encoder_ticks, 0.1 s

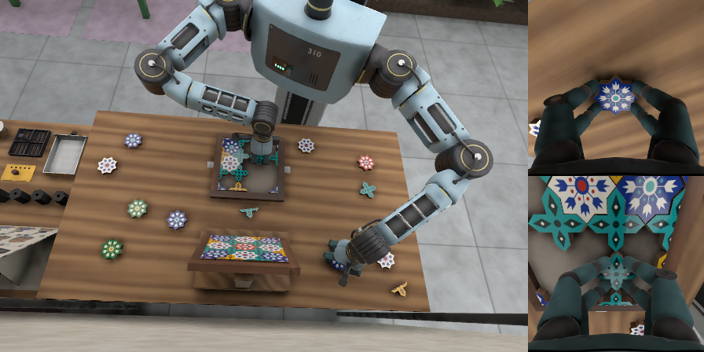R joints 79 22 -101 124 -107 83 79, 284 -14 26, 0 0 -100, -90 -43 0, 13, tips 19 -13 130, 19 16 131, -19 15 131, -19 -14 131. L joints 73 66 -87 95 -98 78 -62, 476 353 17, 0 0 -100, -3 -100 0, 41, tips 19 28 131, 19 -29 131, -19 -29 131, -19 28 131. Torso joints 679. Base. Camera 733 147 897, -41 -12 -91, -44 89 8
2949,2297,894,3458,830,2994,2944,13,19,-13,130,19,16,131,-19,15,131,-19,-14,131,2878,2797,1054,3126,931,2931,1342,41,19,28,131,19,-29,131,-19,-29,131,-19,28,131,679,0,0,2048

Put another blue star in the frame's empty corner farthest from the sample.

2950,2296,895,3458,832,2996,2945,14,19,-15,131,19,18,131,-19,17,131,-19,-16,131,2878,2797,1054,3126,931,2931,1342,26,19,23,130,19,-19,129,-19,-19,129,-19,19,129,679,0,0,2048
